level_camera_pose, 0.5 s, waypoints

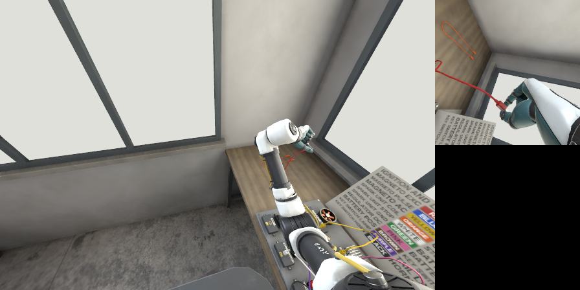R 376 393 455, 79 58 -18, 23 0 97, 1, tips 16 36 124, 16 58 126, 7 45 62, -10 43 56, -22 41 51. Base. Camera 738, -1 63 77, 100 1 0
R594598364579558482523500597001t500500500i500500500m500500500r500500500l500500500 B500500500

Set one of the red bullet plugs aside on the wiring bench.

R610589366578559477528499596000t500509497i501490497l501499501
